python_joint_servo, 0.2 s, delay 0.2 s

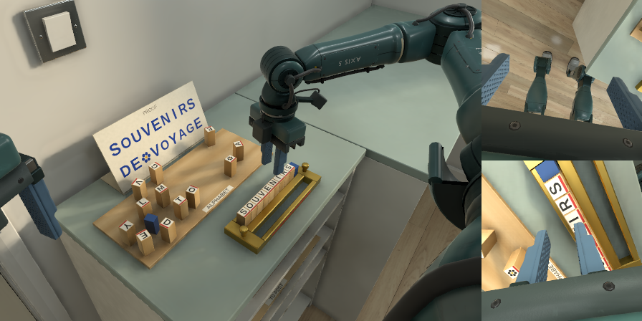R joints 109 81 -117 118 -90 82 -21, 364 -370 76, -1 0 -100, -85 53 1, 28. L joints 118 25 -97 85 115 -97 60, 471 94 284, 0 0 -100, 0 -100 0, 110. Torso joints 359. Base. Camera 226 162 558, 27 -70 -66, -92 -39 3
right.servo_j([1.911, 1.408, -2.041, 2.062, -1.575, 1.435, -0.370])
right.gripper.move(0.028)
left.servo_j([2.054, 0.436, -1.691, 1.483, 1.999, -1.697, 1.048])
left.gripper.move(0.110)
torso.move(0.359)
base.move(0.000, 0.000, 0.000)

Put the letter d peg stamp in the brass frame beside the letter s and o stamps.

right.servo_j([1.906, 1.058, -2.070, 1.960, -1.486, 1.329, 0.316])
left.servo_j([2.056, 0.435, -1.690, 1.481, 2.001, -1.699, 1.047])
torso.move(0.357)
